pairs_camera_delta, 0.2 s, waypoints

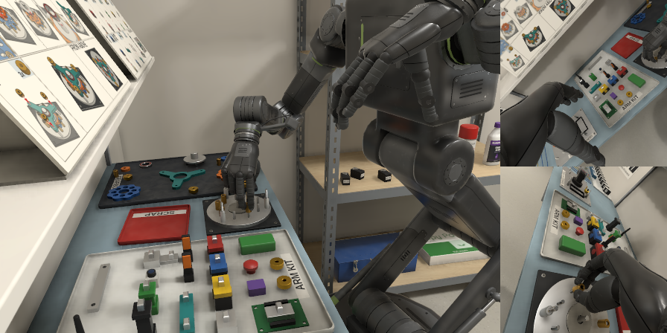R -4 82 867, 1 95 31, -22 30 -93, 6, tips 15 36 124, 24 56 125, 6 57 125, -10 43 56, -22 42 51. L 178 -68 499, 5 92 38, 100 -3 -4, 96, tips 15 12 123, 21 -106 124, 4 -106 125, -13 -107 122, -28 -104 102. Base. Camera 1185, -4 -93 -38

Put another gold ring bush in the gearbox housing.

R: position x=+0 y=+9 z=+4 rotation rx=+0.1 ry=+0.4 rz=+0.3 grip=-6 thumb thumb_x=-1 thumb_y=+7 thumb_z=-2 index index_x=-1 index_y=-3 index_z=-1 middle middle_x=+0 middle_y=-4 middle_z=-1 ring ring_x=+0 ring_y=+0 ring_z=+0 little little_x=+0 little_y=+0 little_z=+0 | L: position x=+0 y=+0 z=+0 rotation rx=-0.1 ry=+0.0 rz=-0.1 | base forward=+0 left=+0 turn_left=+0.0
